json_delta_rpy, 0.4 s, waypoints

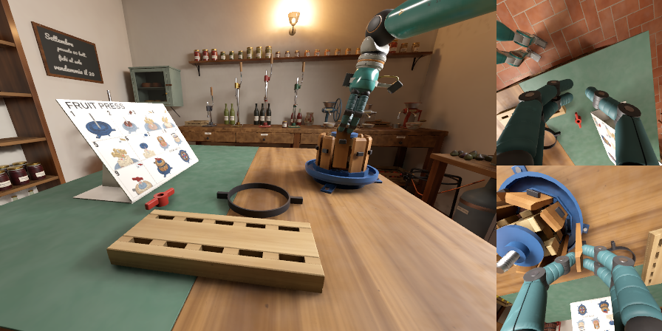R 536 -521 194, 14 14 -98, -64 77 2, 5, tips 0 -11 145, 12 11 146, -12 11 146. L 528 210 263, -1 6 -100, 86 51 2, 18, tips 0 18 146, 12 -17 147, -12 -17 146. Base. Head -27 17. Camera 192 -42 243, 85 -43 -30, -45 -89 0

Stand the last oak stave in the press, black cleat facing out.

{"right": {"position": {"x": 0.2, "y": -8.1, "z": -0.2}, "rotation": {"roll": -0.5, "pitch": 0.2, "yaw": -3.0}, "grip": 0.00, "thumb": {"thumb_x": 0.0, "thumb_y": 14.4, "thumb_z": -6.2}, "index": {"index_x": 0.0, "index_y": -11.5, "index_z": -4.4}, "middle": {"middle_x": 0.0, "middle_y": -10.3, "middle_z": -4.2}}, "left": {"position": {"x": -0.2, "y": 0.0, "z": 0.4}, "index": {"index_x": 0.0, "index_y": 0.1, "index_z": 0.0}, "middle": {"middle_x": 0.0, "middle_y": -0.1, "middle_z": -0.1}}}
